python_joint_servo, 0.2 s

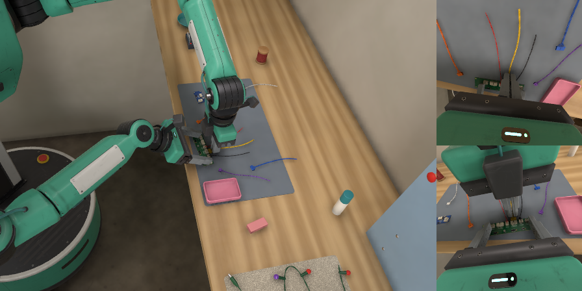R joints 73 -2 -90 83 -149 44 53, 613 292 16, 52 66 -54, 78 -62 0, 85. L joints 107 45 -121 88 -76 72 90, 645 314 17, -2 -2 -100, 79 -62 0, 2. Torso joints 503. Camera 921 -278 870, -25 56 -79, 84 53 10
right.servo_j([1.281, -0.042, -1.579, 1.441, -2.602, 0.766, 0.926])
right.gripper.move(0.085)
left.servo_j([1.870, 0.783, -2.114, 1.545, -1.320, 1.257, 1.564])
left.gripper.move(0.002)
torso.move(0.503)

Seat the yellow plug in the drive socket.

right.servo_j([1.279, -0.047, -1.587, 1.426, -2.585, 0.766, 0.918])
left.servo_j([1.863, 0.781, -2.114, 1.544, -1.322, 1.252, 1.566])
left.gripper.move(0.006)
